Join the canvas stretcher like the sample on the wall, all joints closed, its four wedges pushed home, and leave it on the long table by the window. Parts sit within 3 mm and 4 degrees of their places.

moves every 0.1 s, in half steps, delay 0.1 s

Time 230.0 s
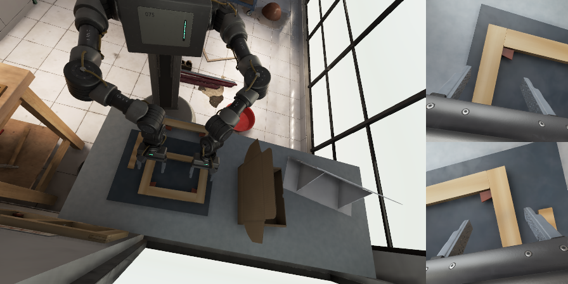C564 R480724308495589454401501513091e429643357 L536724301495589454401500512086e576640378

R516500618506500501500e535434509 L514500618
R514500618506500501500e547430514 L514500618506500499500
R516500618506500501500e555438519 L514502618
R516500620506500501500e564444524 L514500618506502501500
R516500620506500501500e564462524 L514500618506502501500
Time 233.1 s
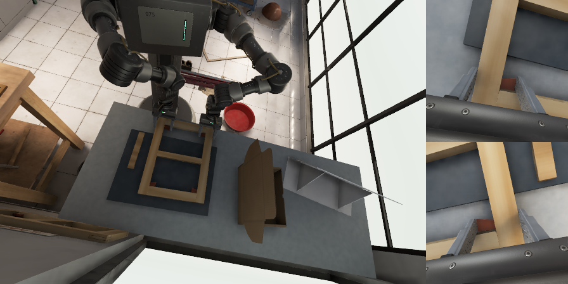C564 R486735367494592461401499513066e457630366 L544735359496592461401501512066e602643391

R502502500500500498460 L498502500500500502460
R502502500500500498460 L498502500500500502460
R502502498500500498460
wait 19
R500500500500500500500 L500500500500500500500
hold
hold
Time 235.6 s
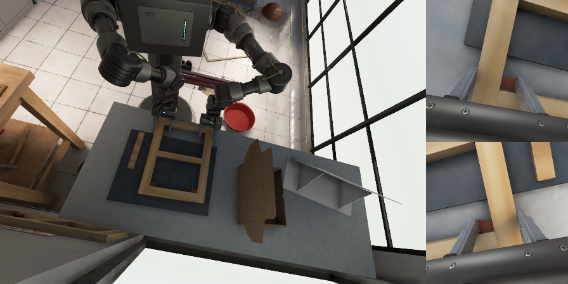C564 R486735367494592461401499513065e456630365 L544735359496592461401501512065e603643391

hold
R500500500500500500512 L500500500500500500512
hold
hold
hold
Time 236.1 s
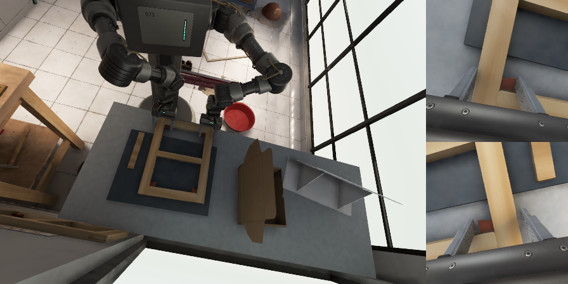C564 R486735367494592461401499513077e456630365 L544735359496592461401501512072e603643391

L500498500500500500513
R502484500500500498500 L500480500
R502462498500500498533 L500456502
R506438497498496500500 L519434508496496502500
R509424493494492499500 L545424514492492501500
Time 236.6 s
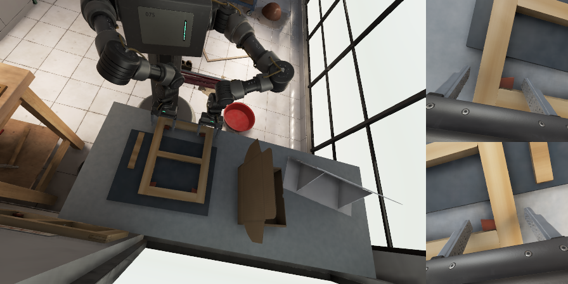C564 R487730366495592461401500513098e456627365 L545730359496592461401500512091e603641391

R494420479488486501500 L577430517486486501500
R473418466482484500500e467426509 L595436516480484500500
R452422452478484502500e462412517 L605446515478482500500
R445424445476484500500e458414520 L607450513478482500500
R449428441476484500500e449430514 L611456514480484498500
